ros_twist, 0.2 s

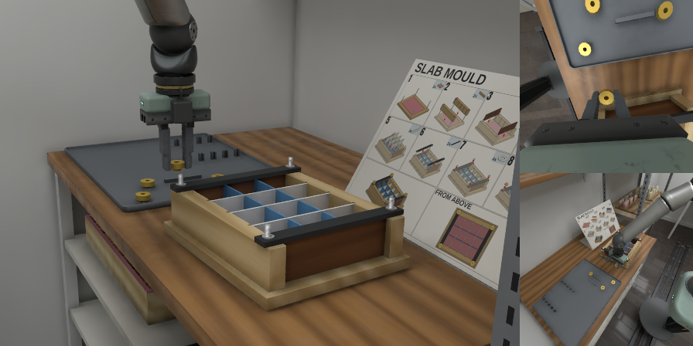R 519 129 98, 0 0 -100, 100 -8 0, 25. Base. Camera 128 -878 400, 46 84 -29, 88 -48 2

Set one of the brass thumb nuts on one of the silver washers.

twist: {linear: {x: -0.031, y: -0.086, z: 0.134}, angular: {x: 0.01, y: 0.01, z: 1.40}}
gripper: {position: 0.000}
cmd_vel: {linear: {x: 0.000, y: 0.000}, angular: {z: 0.00}}
